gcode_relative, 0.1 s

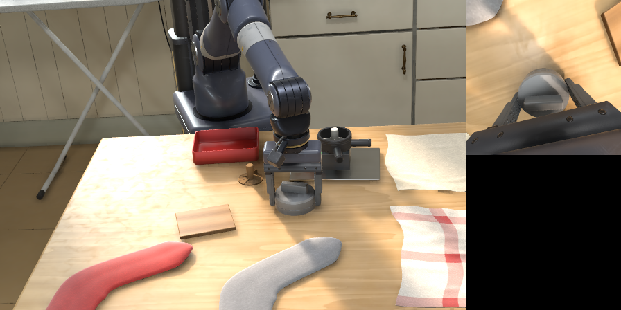R 675 4 18, -1 0 -100, -38 -93 1, 80. Camera 1957 -383 840, -86 18 -47, 25 96 -9

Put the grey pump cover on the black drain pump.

G91 G1 X-1.0 Y0.8 Z17.4 A0.1 B0.0 C0.5 S70.5
